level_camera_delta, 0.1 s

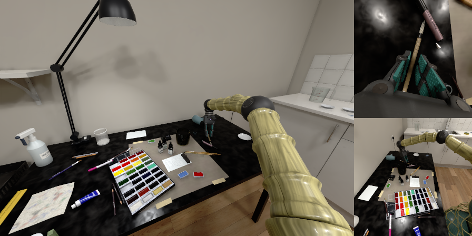R 251 533 860, 0 94 -34, -100 1 3, 22. Base. Camera 561, 0 42 91, 100 0 0

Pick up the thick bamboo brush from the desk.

R500504500500500500500 B500500500
